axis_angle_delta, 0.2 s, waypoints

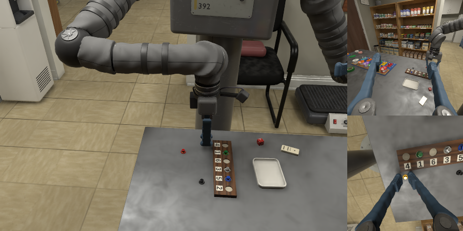R 345 5 22, -1 5 -100, 99 14 0, 15. L 367 337 273, 52 -85 -7, -84 -50 -20, 124. Camera 1020 59 600, -79 -18 -59, -22 98 -1

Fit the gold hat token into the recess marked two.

right position: 0.0 0.0 -0.8; rotation: 0.34 -0.83 -0.43 0.1
